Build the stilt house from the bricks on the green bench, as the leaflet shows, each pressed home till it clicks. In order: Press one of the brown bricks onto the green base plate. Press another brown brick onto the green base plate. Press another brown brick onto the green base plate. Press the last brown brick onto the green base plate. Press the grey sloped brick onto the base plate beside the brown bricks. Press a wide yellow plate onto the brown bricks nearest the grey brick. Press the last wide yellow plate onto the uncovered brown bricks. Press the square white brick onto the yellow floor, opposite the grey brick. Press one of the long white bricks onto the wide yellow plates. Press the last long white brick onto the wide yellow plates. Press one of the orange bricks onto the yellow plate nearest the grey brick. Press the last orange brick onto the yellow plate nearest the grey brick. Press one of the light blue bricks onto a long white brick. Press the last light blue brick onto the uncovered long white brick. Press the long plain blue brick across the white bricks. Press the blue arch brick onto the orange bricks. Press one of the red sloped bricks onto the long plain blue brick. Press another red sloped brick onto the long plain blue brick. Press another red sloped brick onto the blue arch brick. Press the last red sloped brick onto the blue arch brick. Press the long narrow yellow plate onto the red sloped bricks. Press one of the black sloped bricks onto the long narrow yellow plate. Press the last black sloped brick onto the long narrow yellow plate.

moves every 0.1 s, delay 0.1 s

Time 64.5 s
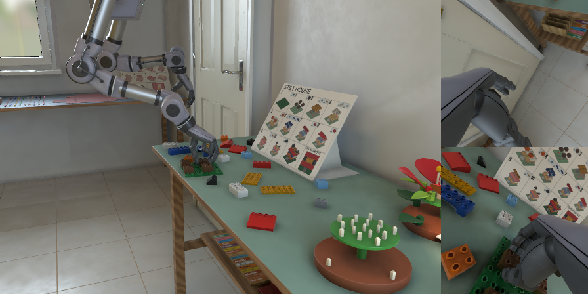C515 R485601579501600499596500528027t515523624i522565625m505565624r488543556l472541550e388522575 L449570733451585520413452487096t515512623i526395624m505394625r484394622l461399604e373521707

hold
Rt500501500i500501500m500501500
Rt500500499i500501500m500501500
Rt500496500i500505500m500505500r500500501
Rt500494500i501509500m500509500r500498504l500499504
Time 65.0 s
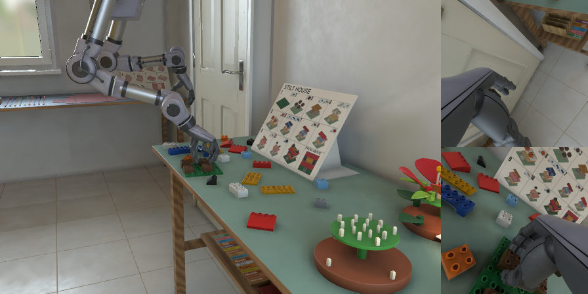C515 R485602579500600499596500528032t515521624i522568625m505568625r488543556l472541550e388522575 L449570733451585520413452487096t515512623i526395624m505394625r484394622l461399604e373521707

Rt500496500i501506500m500507500r500499505l501498506
R500497500t500499500r500499505l501498506
R500488500t500501500r500499505l500498505
R502483498t500500501i500502500m500502500r500499505
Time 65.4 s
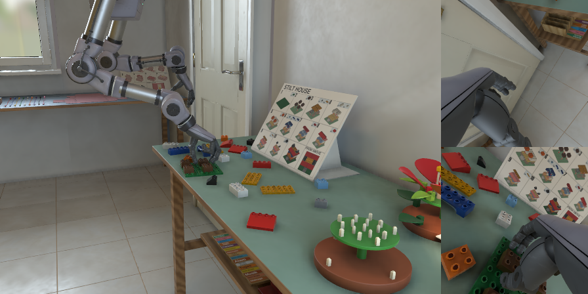C515 R485599579500600499596500528042t515518624i523575625m505575625r488541562l473538557e387522574 L449570733451585520413452487096t515512623i526395624m505394625r484394622l461399604e373521707

R506485492500502500500r500499504l500500502
R511489483500503500500m500501501r500499502l500500501
R517492472500505500500
R523494463500508500500t500500499
